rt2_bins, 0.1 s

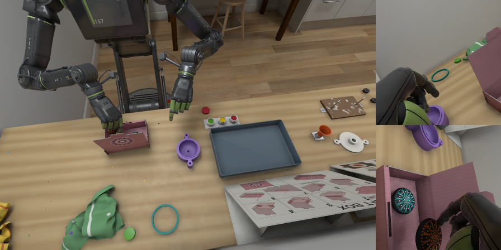R 491 -38 93, 28 -25 -93, 66 75 0, 30, tips 14 15 124, 15 75 125, 6 45 63, -10 43 56, -22 42 51. L 476 203 137, 31 -31 -90, -91 18 -38, 40, tips 15 -9 124, 14 -85 125, 6 -44 74, -10 -40 66, -21 -39 60. Base. Camera 903 205 749, -51 7 -86, 14 99 0

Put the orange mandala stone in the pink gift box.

0 128 128 128 128 128 128 218 128 128 128 128 128 128 128 128 128 128 128 128 128 128 128 127 136 130 119 128 135 149 128 128 128 128 128 128 128 128 128 128 128 128 128 128 128 128 128 128
